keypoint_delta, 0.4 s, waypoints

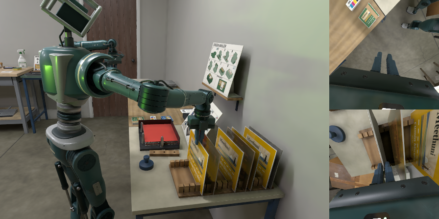R 168 445 815, -2 100 -1, 99 2 16, 8. L -354 277 1464, 0 100 -1, -70 -1 -71, 15. Base. Camera 651, 1 34 94, 100 -4 0

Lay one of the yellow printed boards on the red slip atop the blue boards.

R500500500508500501493500498 B500500500
